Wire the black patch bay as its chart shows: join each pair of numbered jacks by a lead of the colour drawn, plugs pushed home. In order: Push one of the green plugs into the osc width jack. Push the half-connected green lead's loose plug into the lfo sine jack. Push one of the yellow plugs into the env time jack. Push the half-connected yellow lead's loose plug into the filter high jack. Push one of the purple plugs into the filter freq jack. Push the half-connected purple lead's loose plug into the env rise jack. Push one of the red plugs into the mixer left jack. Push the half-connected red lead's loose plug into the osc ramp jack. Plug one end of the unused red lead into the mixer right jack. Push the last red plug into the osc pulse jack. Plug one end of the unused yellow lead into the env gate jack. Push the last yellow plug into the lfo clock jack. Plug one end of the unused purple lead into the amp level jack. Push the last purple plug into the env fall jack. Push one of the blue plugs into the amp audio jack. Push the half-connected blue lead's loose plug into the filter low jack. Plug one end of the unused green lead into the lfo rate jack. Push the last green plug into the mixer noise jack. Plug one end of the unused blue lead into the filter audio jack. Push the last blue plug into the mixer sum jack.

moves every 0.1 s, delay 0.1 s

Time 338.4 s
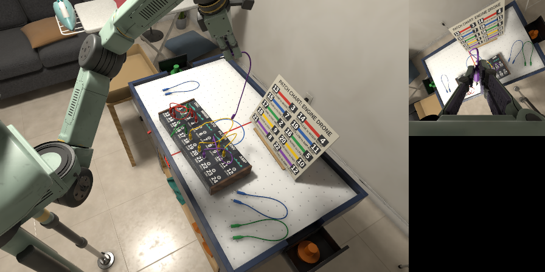C551 R521595399537591521504521402010e432599397

R499500500500500500497 B474460499
R499500500500500500497 B475461499
R500500500500500500497 B476463500
R501500500500500500497 B477464500
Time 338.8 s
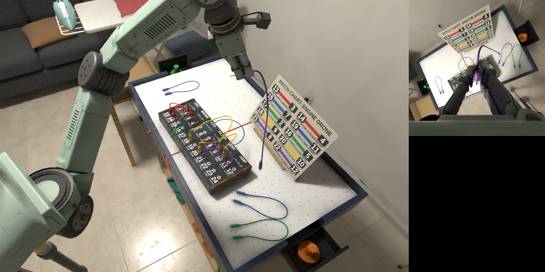C551 R527595380537591521504521402010e437599378

R500500501500500500497 B478467500
R499499500500500500497 B480469500
R500500500500500500497 B482473500
R499500502500500500497 B484474500
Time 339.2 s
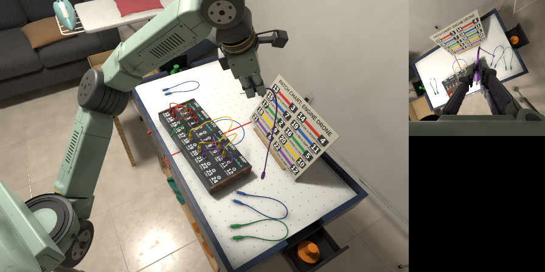C551 R531595365537591521504521402010e442599362

R500500500 B485477500
R500500500500500500497 B487480500
B489483500
B491486500
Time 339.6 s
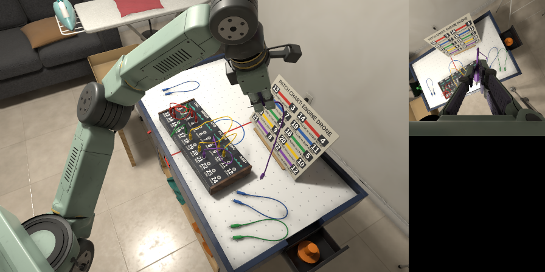C551 R535595352537591521504521402010e445599351

R500500500500500500497 B493489499
R500500500500500500497 B495492499
R500499500500500500497 B497495500
R500500500500500500497
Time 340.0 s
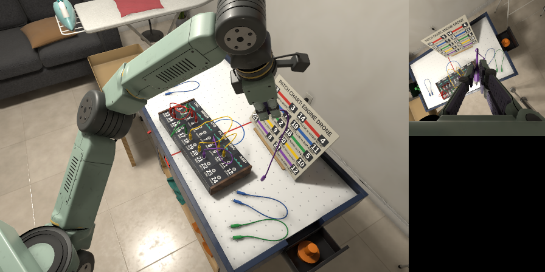C551 R537595347537591521503521402010e447599345

R500500500500500500497
hold
R500500500
R500500500500500500497
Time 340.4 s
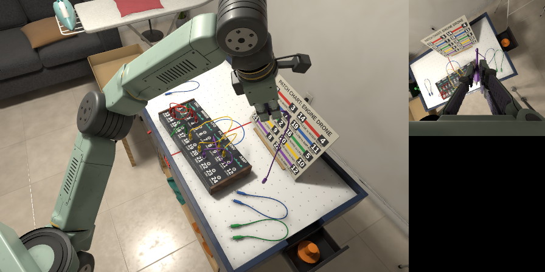C551 R537595346537591521504521402010e448599344

R500500500500500499497
R500500500500500500497
hold
R500500500500500500497
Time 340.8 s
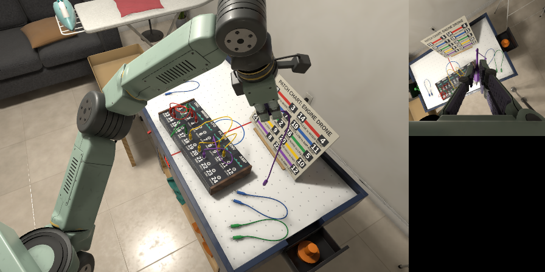C551 R537595346537591521504521402010e447599345

hold
hold
R500500500500500500497
R500500500500500500497
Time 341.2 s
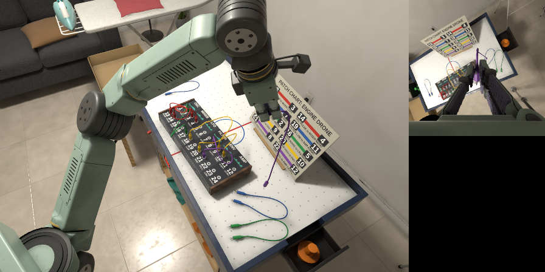C551 R537595346537591521504521402010e447599345

R500500500500500500497
R500500500500500500497
R500500500500500500497
R500500500500500500497
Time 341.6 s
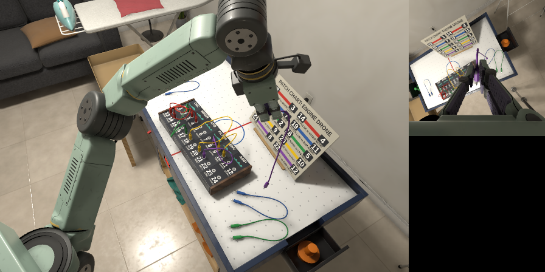C551 R537595346537591521504521402010e447599345

R500500500500500500497
R500500500500500500497
R500500500500500500497
R500499500500500500497
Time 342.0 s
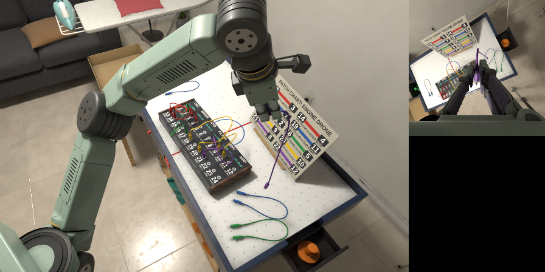C551 R537595346537591521504521402010e447599345

R500499500500500500497
R500500499500500500497
hold
R500500500
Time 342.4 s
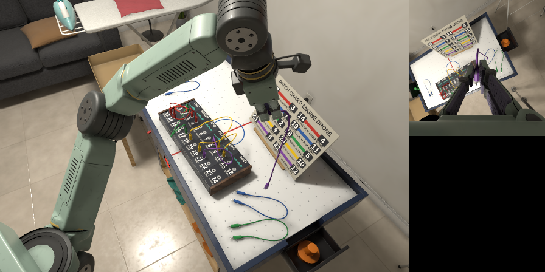C551 R537595346537591521504521402010e448599344

R500500501500500500497
R500500500500500500497
hold
R500501500
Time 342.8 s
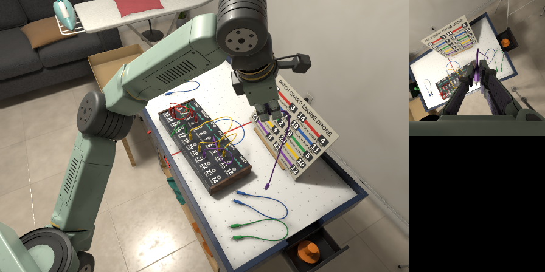C551 R537595346537591521504521402010e447599344

R501503500499499499497
R502507501498497499500
R505514500497495499500
R509520500497493499497
